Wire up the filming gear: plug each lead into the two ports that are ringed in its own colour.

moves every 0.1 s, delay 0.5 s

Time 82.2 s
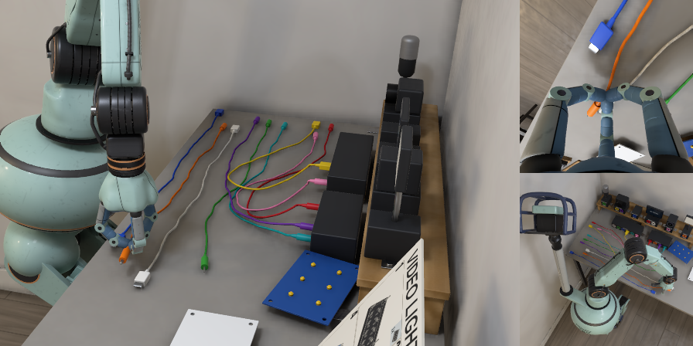C527 R459653486500600499600500500000t500492633i507503632m497503633e447524542

R540499525499471499500
R540499525499472498500t500519484i476487476m522486475
R541499525499472498500t500516487i480489481m519488480
R541500526500471498500t500517485i478488478m521487477
R540501525500471498500
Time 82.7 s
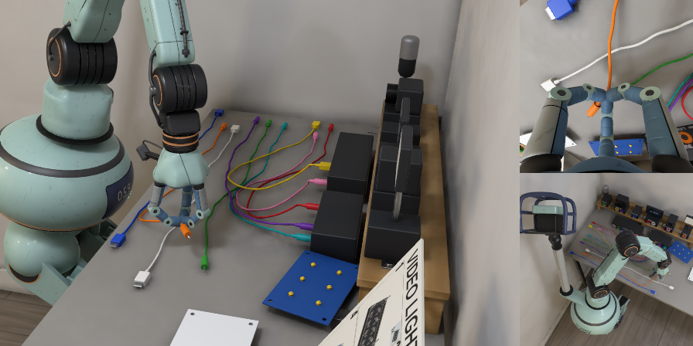C527 R480651499501600496587501550000t500492633i507503632m497503633e453523551

R540503523500473498500
R537509520500477498500t500520482i475486473m523485472
R532515515500482499500t500522479i472485468m526484467
R522516508500489499500t500524476i470484463m528483462
R512514502
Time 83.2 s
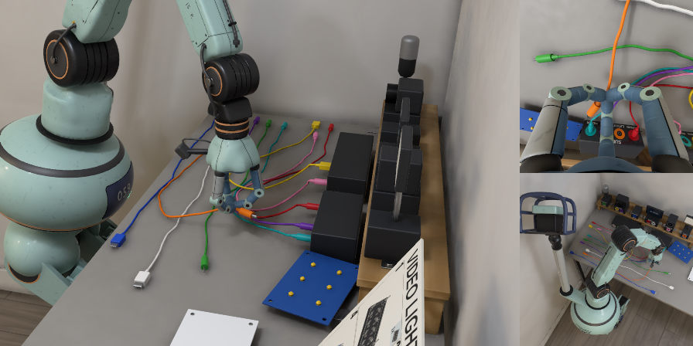C527 R503651512505600496548501588000t500492633i507503632m497503633e460524556

R505509500500499499500t500522480i473485469m526484468
Rt500519484i476486475m523486474
Rt500516487i479489481m519488480
Rt500515488i481489483m518488482
hold
